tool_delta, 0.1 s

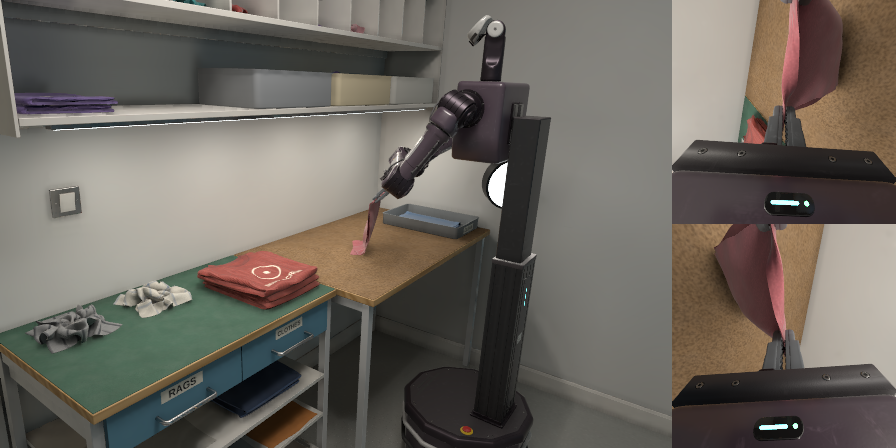R 219 462 2119, -68 70 20, -68 -71 20, 3. L 183 465 2005, -68 71 20, 68 71 -20, 4. Base. Camera 1517, 1 28 96, 100 -3 0

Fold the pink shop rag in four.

R498500502500500500498 L501499501500500500497 B500500500
